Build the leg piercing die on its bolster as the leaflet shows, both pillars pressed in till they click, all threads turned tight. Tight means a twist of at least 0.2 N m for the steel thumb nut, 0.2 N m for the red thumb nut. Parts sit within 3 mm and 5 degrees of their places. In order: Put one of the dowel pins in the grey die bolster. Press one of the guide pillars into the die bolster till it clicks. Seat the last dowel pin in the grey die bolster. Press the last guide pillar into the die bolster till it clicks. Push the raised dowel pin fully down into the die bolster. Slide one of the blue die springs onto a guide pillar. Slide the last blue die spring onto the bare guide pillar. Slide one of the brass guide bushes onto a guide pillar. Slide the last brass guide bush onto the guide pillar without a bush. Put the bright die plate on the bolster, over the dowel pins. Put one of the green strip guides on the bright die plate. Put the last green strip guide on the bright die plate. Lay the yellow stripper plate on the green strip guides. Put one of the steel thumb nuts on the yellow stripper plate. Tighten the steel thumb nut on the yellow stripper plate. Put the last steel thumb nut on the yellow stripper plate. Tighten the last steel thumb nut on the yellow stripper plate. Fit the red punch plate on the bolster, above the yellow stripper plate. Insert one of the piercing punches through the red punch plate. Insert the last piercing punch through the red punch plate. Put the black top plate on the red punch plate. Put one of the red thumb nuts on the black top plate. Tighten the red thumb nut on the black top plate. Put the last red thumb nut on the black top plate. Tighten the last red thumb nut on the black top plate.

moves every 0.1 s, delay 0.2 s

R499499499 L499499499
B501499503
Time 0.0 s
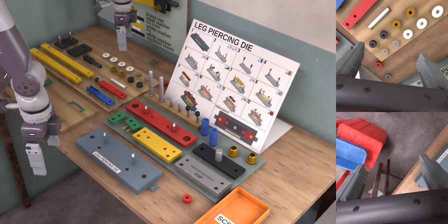C538 R424691447500600500511500599094e396570445 L460699606499600500511500599094e422591577

B503497511
B505494521
B508491531
B510488541
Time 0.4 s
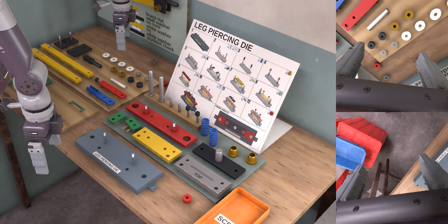C538 R426691448500600500509500600094e397570445 L458699607499600499508501600094e421591577

B513486550
R499500499 B515484557
B517482564
B518481570
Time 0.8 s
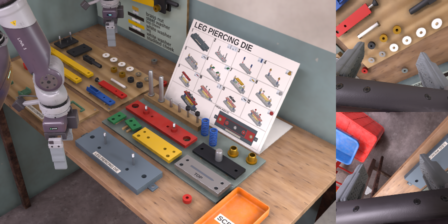C538 R436691453500600500495500600094e406570446 L446699615499600499495501600094e414591580

B519480574
B520479577
B521479578
B521479578
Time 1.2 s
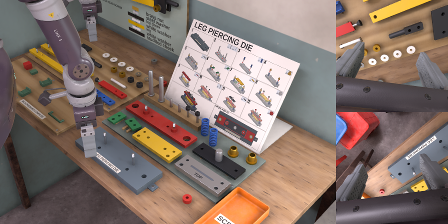C538 R450691464500600500474500596094e422570451 L424699624500600499473501596094e401591583

B520479576
B519480573
B518481568
B516483563
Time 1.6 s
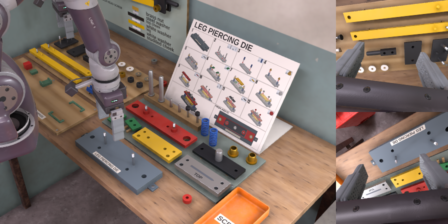C538 R462691479500600500452500587094e438570459 L399699629500600499451501587094e386591583

B514485556
B512487548
B510489539
B507491529
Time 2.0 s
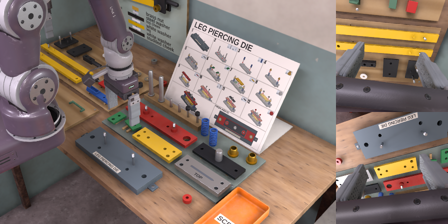C538 R468691492500600500436500577094e449570469 L379699628500600499436501577094e374591581

B505494519
B502498509
hold
hold
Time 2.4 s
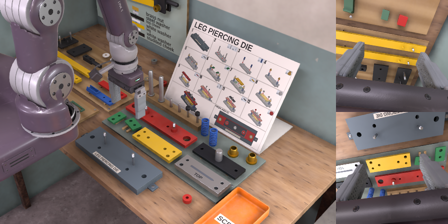C538 R471691498500600500430500572094e454570475 L371699626500600499430501571094e369591579

hold
hold
hold
R506497506500500500460
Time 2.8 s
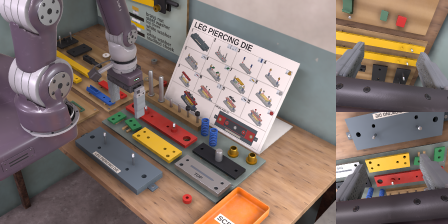C538 R470691498500600500430500572094e454570475 L370699626500600499430501571094e368591579

R513496515500500500460
R521503525500500500460
R528510534500500500469
R531515537
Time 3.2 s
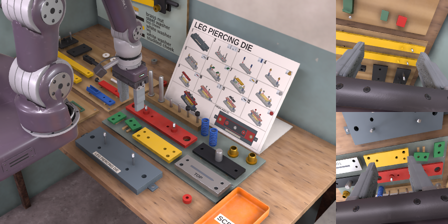C538 R474690503500600500430500572054e455571476 L370699626500600499430501571094e368591579

R532518538
R531519538
R530520537
R530522537
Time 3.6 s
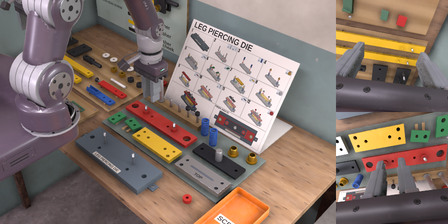C538 R488697520499600499430500572023e464581487 L370699626500600499430500571094e368591579

R530524537
R529525535
R527525531501501499500
R520523523
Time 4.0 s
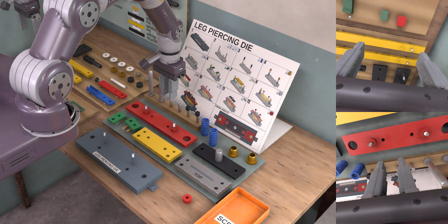C538 R502707537499600499430500572023e472597498 L370699626500600499430500571094e368591579

R512519514
R506510506
hold
R500499500
